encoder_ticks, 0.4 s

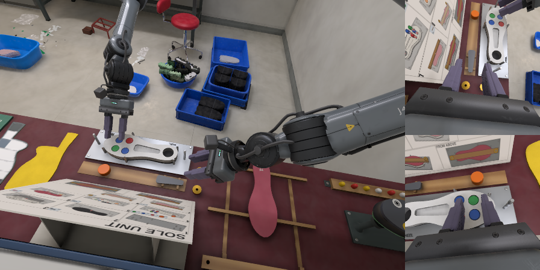R joints 25 25 -61 87 -16 -28 -139, 513 11 77, 52 53 -67, 71 -70 0, 35. L joints 28 81 -69 115 -16 0 -125, 407 290 167, 44 -54 -72, -78 -62 0, 40. Torso joints 559. Base. Camera 580 458 646, -44 -39 -81, -76 64 10
2329,2335,1356,3034,1871,1727,462,35,2367,2969,1260,3357,1863,2047,625,40,559,0,0,2048

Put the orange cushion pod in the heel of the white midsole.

2389,2198,1368,2888,1921,1670,470,57,2367,2969,1260,3357,1864,2047,624,40,559,0,0,2048
